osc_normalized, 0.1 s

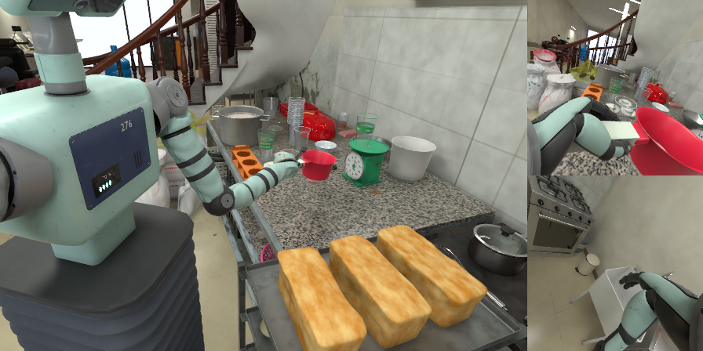R 398 -595 463, 0 0 -100, 86 -51 0, 81, tips 13 -23 96, 18 101 97, 3 101 98. L 332 679 204, 53 70 -47, 80 -61 0, 27, tips 12 -19 104, 18 -58 105, 3 -58 105. Base. Camera 451 -429 731, -20 86 -47, 97 24 3

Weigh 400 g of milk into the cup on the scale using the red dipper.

[0.000, 0.000, 0.000, 0.000, 0.000, 0.000, -1.00, 0.000, 0.000, 0.000, 0.000, 0.000, 0.000, 0.000, 0.000, 0.000, -0.027, -0.001, 0.103, 0.002, 0.003, -0.047, 0.71, 0.000, 0.000, 0.000, 0.000, 0.000, 0.000, 0.000, 0.000, 0.000, 0.000, 0.000, 0.000]
